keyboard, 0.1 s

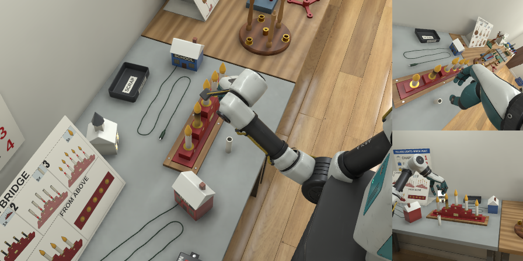R 84 1021 825, -2 100 -1, -20 0 98, 33, tips 15 23 124, 24 70 125, 6 71 125, -10 40 66, -21 39 60. Base. Camera 1236, 0 81 59, 100 0 0

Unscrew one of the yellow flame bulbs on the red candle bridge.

> a11 w7 e6 x1
